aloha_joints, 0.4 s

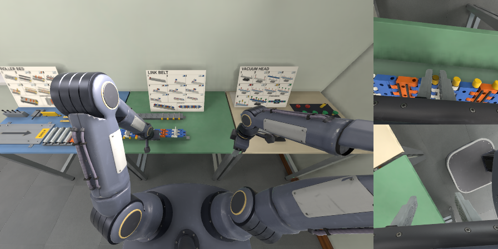R joints 25 5 30 127 -28 54 -46, 321 -233 191, 0 0 -100, -93 37 0, 67. L joints -25 39 -31 123 -19 3 19, 446 204 61, 32 1 -95, -2 100 0, 12. Torso joints 584. Base. Head 0 53. Camera 46 0 740, 60 0 -80, 0 -100 0
[-0.431, 0.686, -0.544, 2.142, -0.331, 0.059, 0.335, 0.11, 0.444, 0.088, 0.529, 2.212, -0.495, 0.950, -0.798, 0.61, 0.584, 0.000, 0.000, 0.000, 0.000, 0.925]

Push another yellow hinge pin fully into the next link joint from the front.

[-0.430, 0.689, -0.543, 2.141, -0.331, 0.059, 0.336, 0.23, 0.445, 0.088, 0.529, 2.212, -0.495, 0.950, -0.798, 0.61, 0.584, 0.000, 0.000, 0.000, 0.003, 0.923]
